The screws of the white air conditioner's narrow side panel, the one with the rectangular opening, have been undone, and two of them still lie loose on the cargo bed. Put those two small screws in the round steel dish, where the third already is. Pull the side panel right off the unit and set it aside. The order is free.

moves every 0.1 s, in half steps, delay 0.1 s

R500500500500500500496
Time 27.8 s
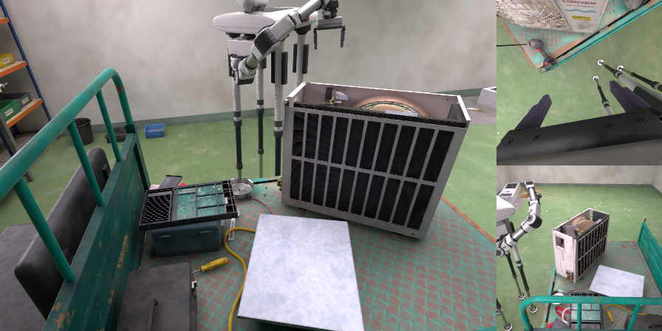C531 R598567619506599492401507511110e523553590

R492502488499502502500
R479506471497504501489
R462512447495508502500
R450514428494512504488e437498481
R444516417492512505500e427496483
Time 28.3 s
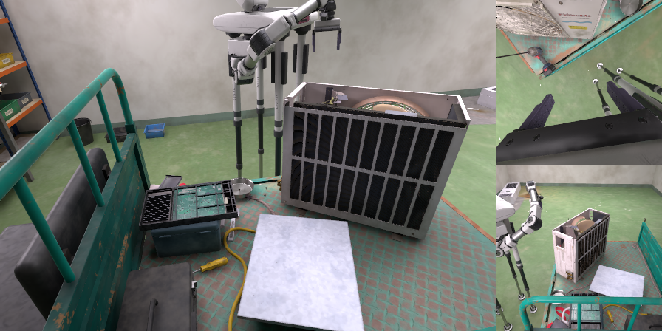C531 R592569611504599489401506515092e518554588

R441516414492512505493e427500485
R439518413492514505500e428502488
R438518410492514505493
R438518410491514507500
R439518413491514507492
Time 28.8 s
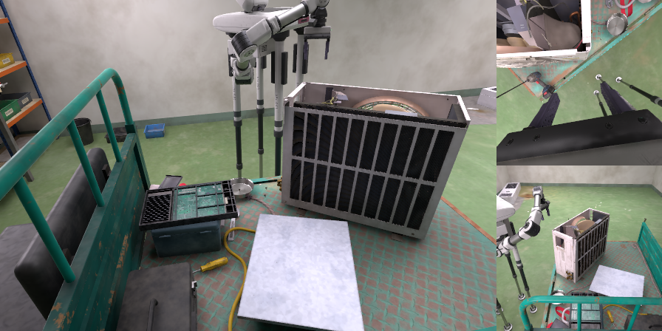C531 R576574588498598482404503527077e498554584

R439518413492514505500
R439516413492512505494
R440516415492512505500
R445516419492512505497
R454512434492510505500
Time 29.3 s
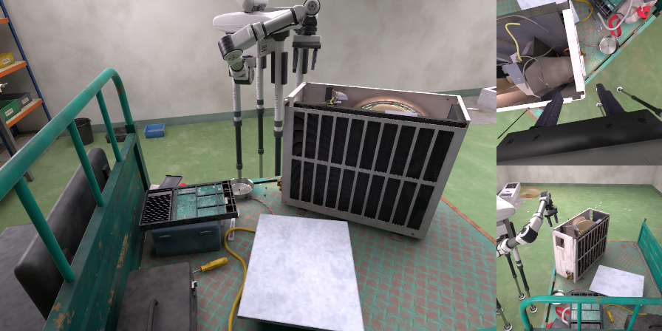C531 R561578566491597476407501538063e483557583

R467510451494508504500
R481506471
R492502488497502501500
hold
hold
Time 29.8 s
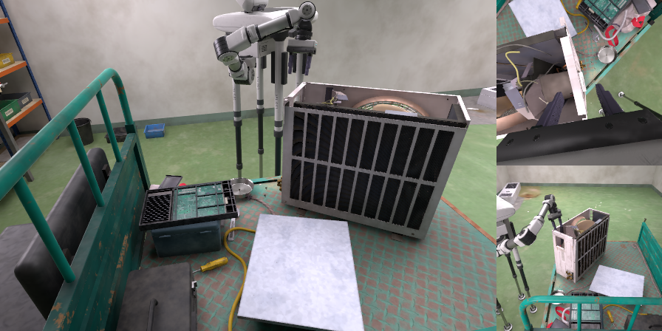C531 R553580555487595472410500543060e478558583

R504522491501500498497
R508546479501498498495
R506566472
R507572471
R502570473500498500497e492540482
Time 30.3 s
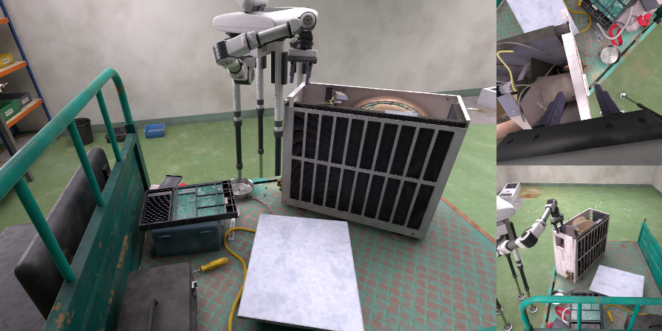C531 R554591551487595472409500542055e477562581

R498566478500498500495e489538483
R496556482e487530489
R497544486e490522492
R498524493
R499508497
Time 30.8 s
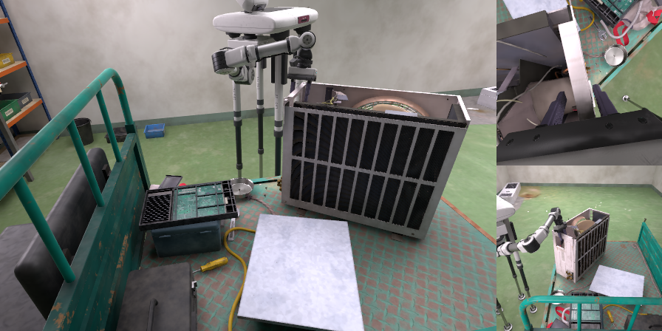C531 R554605546487595472409500542050e475570577

hold
R500500500500500500460
R500500500500500500460
R500500500500500500460
hold
R502500501500500500460
R504500500498500499467
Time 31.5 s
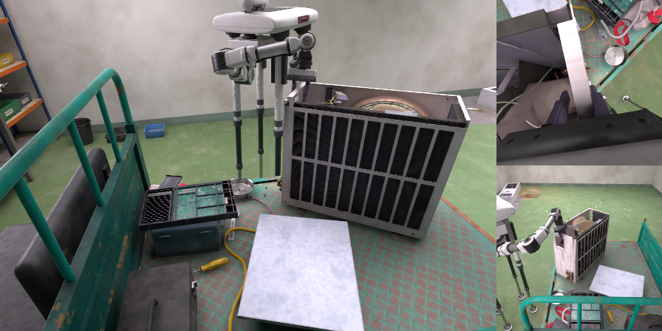C531 R554606545487595472409500542038e474571577

hold
R515500495
hold
hold
R427498535
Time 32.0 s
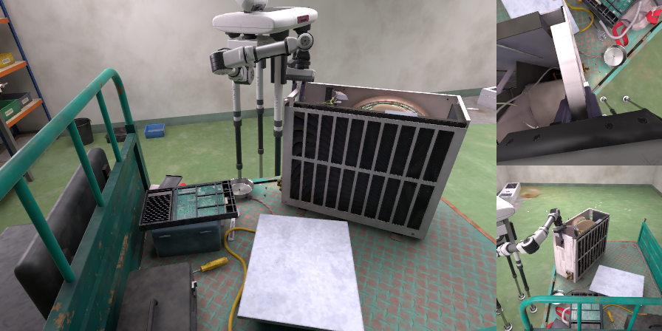C531 R552606546487595472409500542021e473571577

R340498574e337516558
R505496504498498495500
R499492502
hold
R499496504
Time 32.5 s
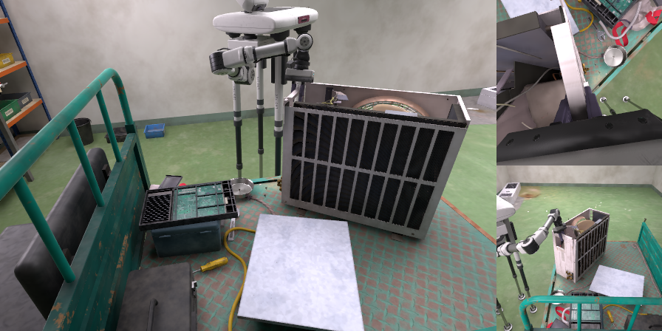C531 R551607546487595472409500542021e472571578

hold
hold
R504498500
R514498497
R515500495
R504500500
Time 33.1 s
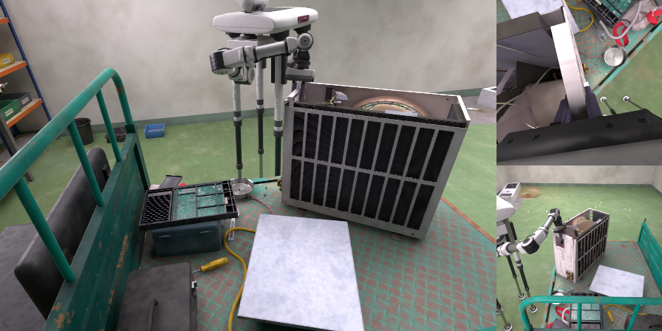C531 R552606546487595472409501542021e473571578

R435500531
R347500571501500498500e345516555
R492494505
R540486483497500497500
hold
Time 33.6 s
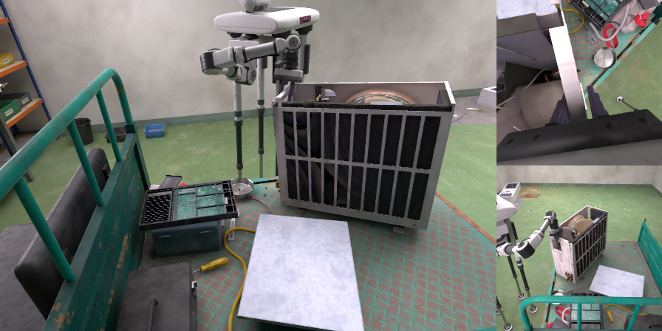C531 R541607551484595474410497543034e463571580

R567494476497498497500
hold
hold
R482488504
R465472508
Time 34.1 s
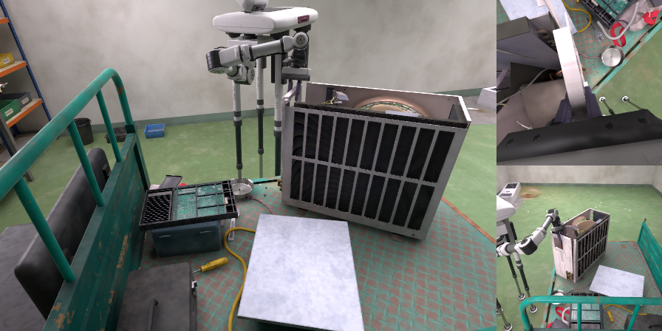C531 R548606548488595471409501542021e468570579

R446452514
R435436518502498501500
R430436499500494500500
R427444473499490502500e452500525
R427456443499486502500
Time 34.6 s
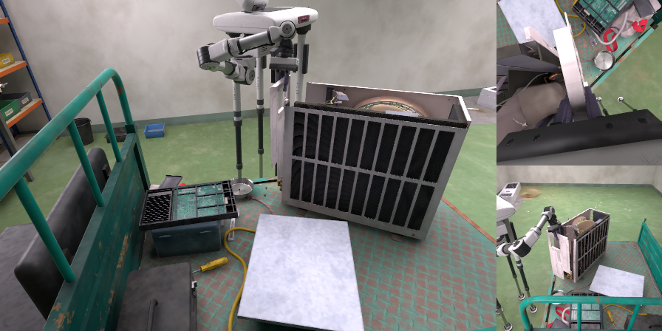C531 R534594550489595472408501540021e456566586

R434466424499484502500
R439472413499482502500
R440474409499482502500
R443476408500484500500
R445478407498486499500
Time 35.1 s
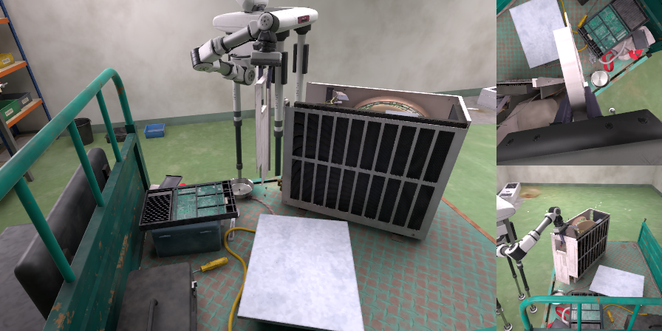C531 R516586530491595470403499525021e450568589

R450482404494496493500e511510487
R458486401490508488500
R473492413489518483500
R487498431488526481500
R501502451488532481500
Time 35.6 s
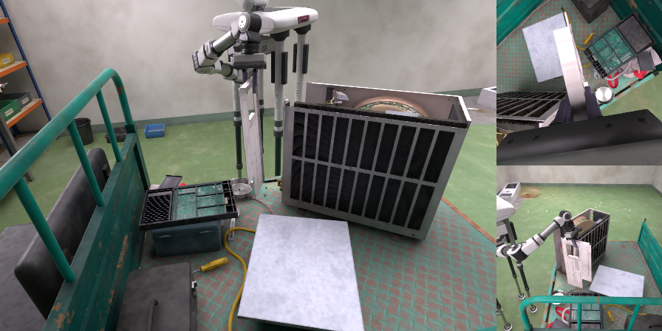C531 R503583504498594465403507525021e452571586

R508504462488532481500
R511506472490532481500
R513506477490532481500
R515508478490532481500
R517508478490532481500
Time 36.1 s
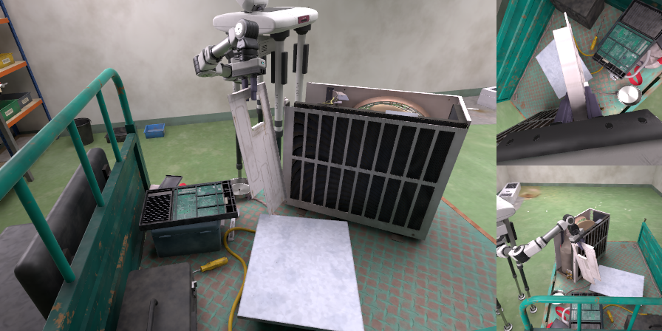C531 R504586494502589455418527550021e453574584

R517510477490530481500
R517512472488530481500
R519518467487530478500
R523522462485530477500e507536486
R534536449484522479500e518540479
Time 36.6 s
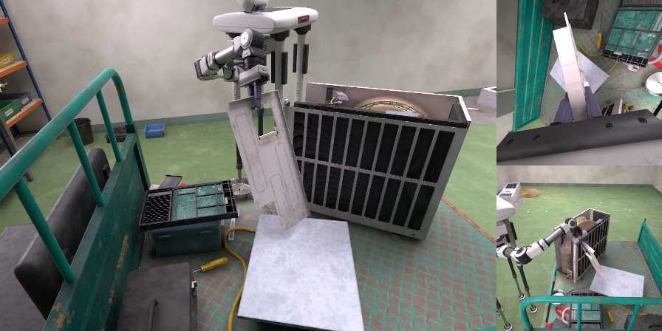C531 R508590487501584446439543567021e454578581

R544550435483514483500
R548558428482508485500
R549560427482504487500
R546562430480502486500
R542564433477502487500
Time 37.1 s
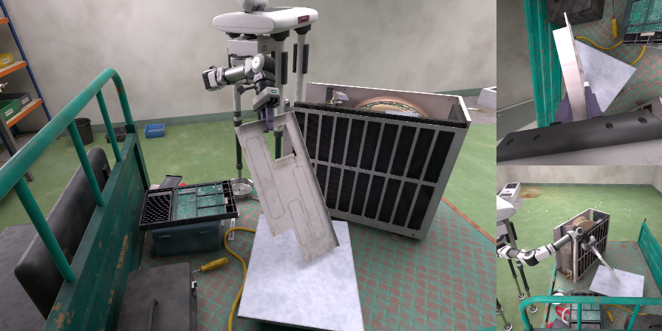C531 R519606468504576435459560568021e464589575

R537566437477504487500
R534568442477504487500
R526578452479504488500
R520588463481504489500
R512596490489500489500
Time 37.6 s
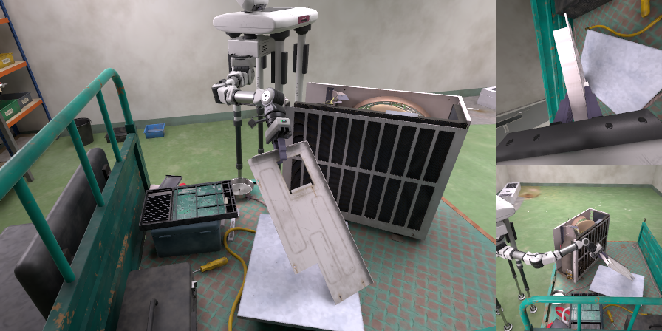C531 R529625452509562422468576557021e473603571

R504606517497498490500
R498608533501496492500
R496606539503494493500
R497604537505492493500
R496602533504494495500e476556523
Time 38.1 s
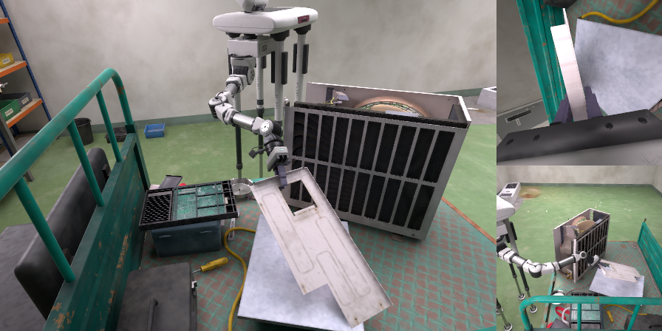C531 R530652455515556419474582552021e466622574

R498598527501496496500e486550520
R498590523501496496500
R499582519503498497500
R497572514
R498564510501500498500
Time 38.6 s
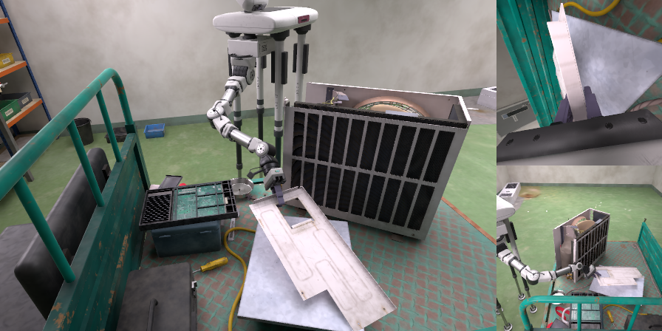C531 R530678462521557420475582552020e462636580

R500556506
R500546504e509520505
R500538504e507514503
R499532504e507512505
R499530504e509510504
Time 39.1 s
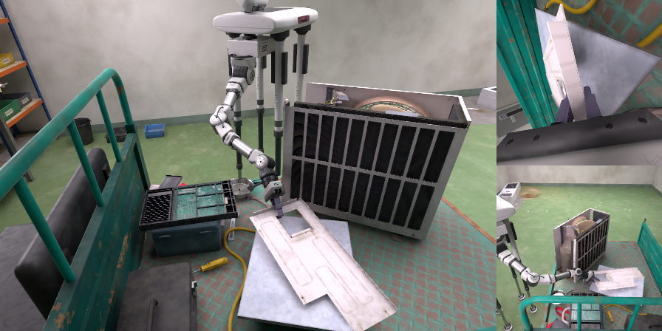C531 R529693463521556420476582551019e465644583

R499520504e507502498
R501510503509500504500e503492497
R501504503511500504500e503488493
Re503486493
Re503486493
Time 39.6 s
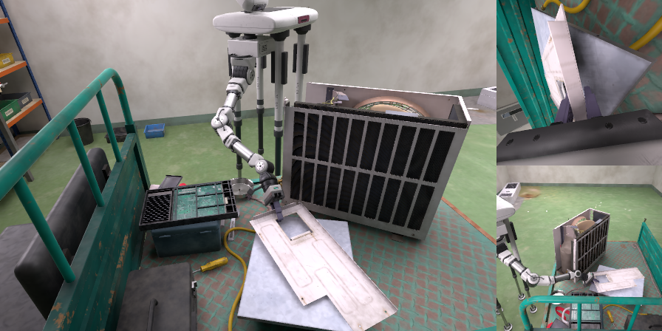C531 R529697463522555419476583550019e466648584

Re502488494
Re500488494
R500500500500500500510
R500500500500500500508
hold
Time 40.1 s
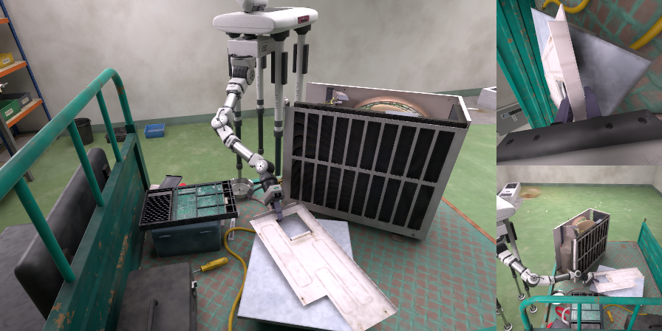C531 R529697463522555419476583550019e466648584

hold
hold
hold
R500498500504500501503
R498500506510500502500
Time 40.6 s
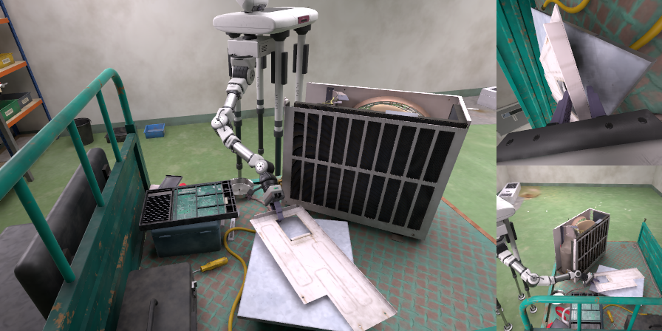C531 R529697463522555419476583550028e466648584

R498500512518500504508
R497500518523500507500
R495502524525500507500
R493498531518500504500
R490490539
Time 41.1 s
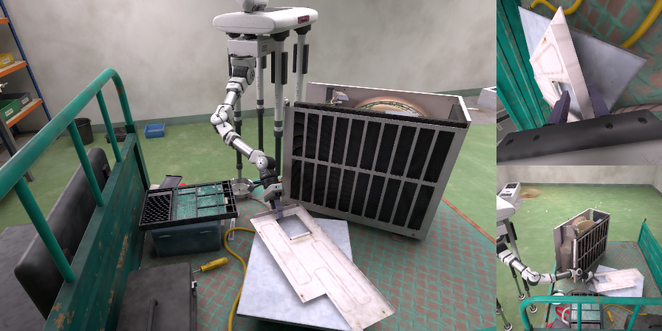C531 R529697467519567428473574562036e466642581

R485474550503498503500
R485460558502494505500e440486522
R484468560503486510500e441478521
R484484560505476515500
R485498556506468519500
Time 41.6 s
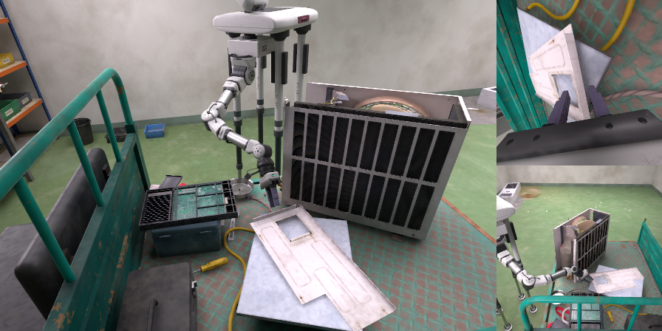C531 R525691480519571432466570563036e453640586

R485504550505466521500
R488508549506466519500
R488508549506468519500
R486508548505468521500e472462507
R486508548505468521500
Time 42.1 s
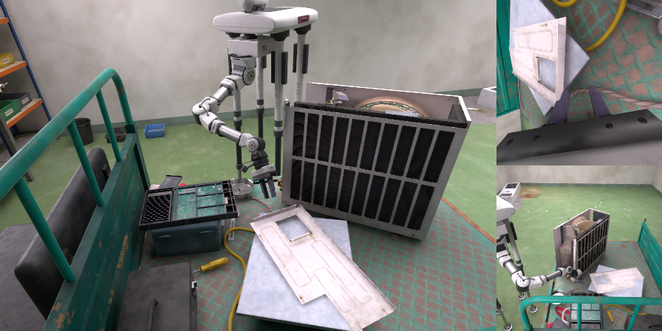C531 R522692493524577441440559553036e442633590

R486508548506468519500
R486508548506468519500
R486508548505468521500
R485508550505468521500
R486508548506468519500
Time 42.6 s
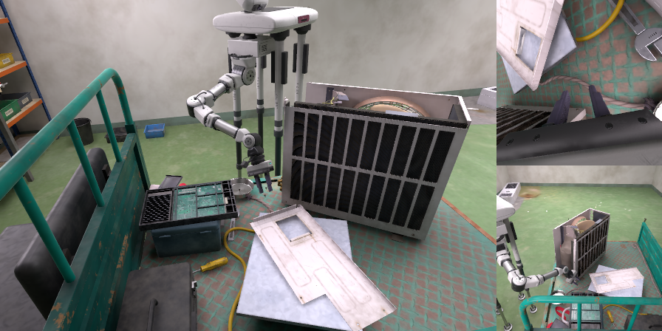C531 R518694508524585453414541531036e436624592

R484508548506468519500
R484508549505468521500e492460499
R486506548505468521500
R486510548505468521500
R489516547506468519500
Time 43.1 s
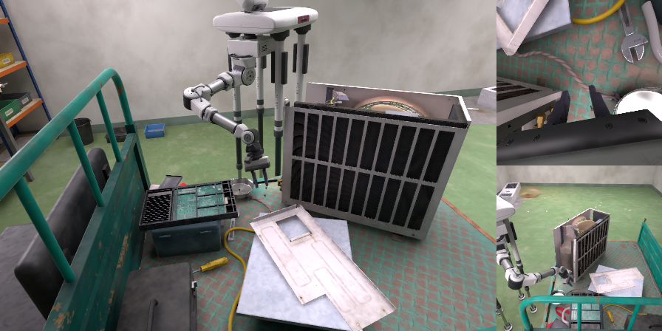C531 R514696521520591463403523504036e433614593

R496528545506468519500
R502540546505468521500
R514558537504472518500
R524572526503478514500
R527566519503484510500
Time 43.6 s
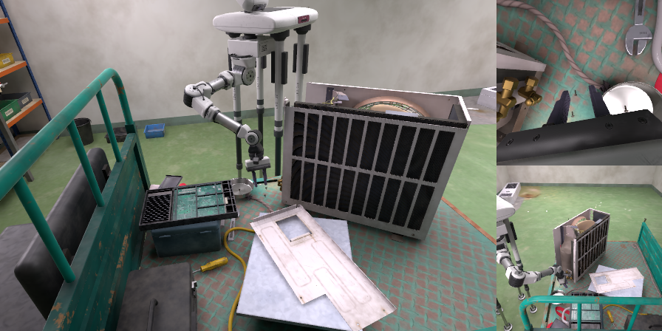C531 R514706533512595471403505476036e435612590

R520550514502490507500
R510528508
R505510504502498501500
hold
R501498498500500500500
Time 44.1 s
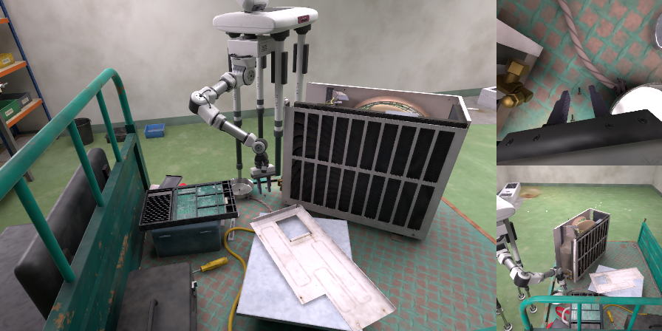C531 R518717536509596474405500468036e441618587

R501500498500500500496
R500504500
R500508500
R500510500
R502512501
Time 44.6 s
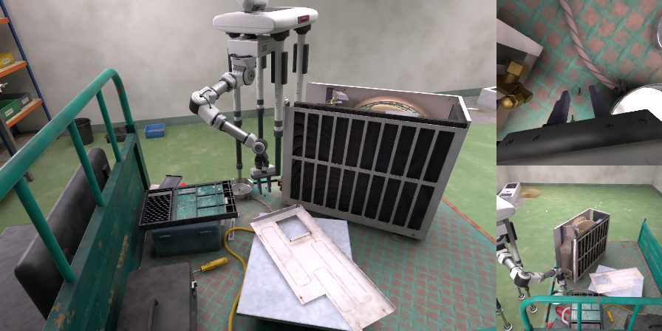C531 R518718536509596474405500468035e441619587

R501512503500500500496
R501512503
R500512500500500500496
R500512500
R500512500
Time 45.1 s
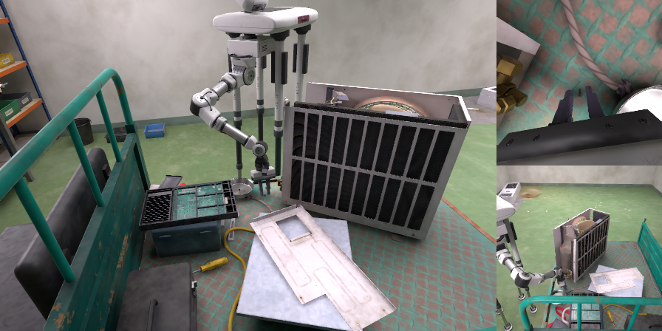C531 R518721536509596474405500468024e442621587

R500510500
R500510500
R500512500e506500496
R500500500e500500500
hold
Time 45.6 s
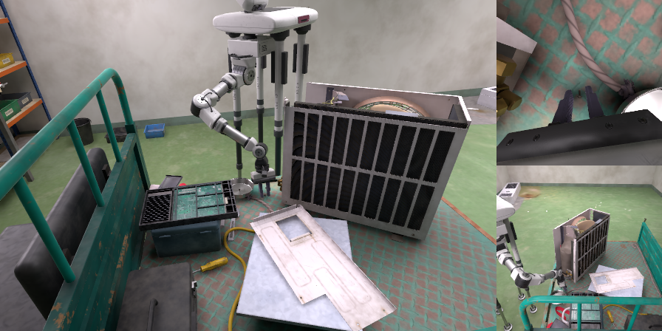C531 R518723536509596474405500468024e443622586

hold
hold
hold
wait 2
R500498500500500500496
hold
